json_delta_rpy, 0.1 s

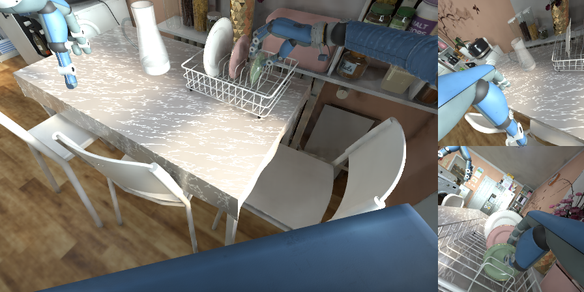R 932 -387 150, 39 43 -82, 55 60 58, 33, tips 26 46 198, 37 105 200, 7 105 200, -22 106 194. L 760 246 294, 0 0 -100, -100 0 0, 154, tips 26 17 196, 37 -167 198, 7 -168 200, -22 -169 194. Camera 98 -20 619, 63 -14 -76, -22 -98 0

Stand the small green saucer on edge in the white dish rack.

{"right": {"position": {"x": -3.7, "y": -2.5, "z": 15.6}, "grip": 0.39, "thumb": {"thumb_x": 0.0, "thumb_y": -1.9, "thumb_z": 0.0}, "index": {"index_x": -0.4, "index_y": 1.8, "index_z": 0.0}, "middle": {"middle_x": 0.0, "middle_y": 1.8, "middle_z": 0.0}, "ring": {"ring_x": 0.0, "ring_y": 1.4, "ring_z": 0.1}}}
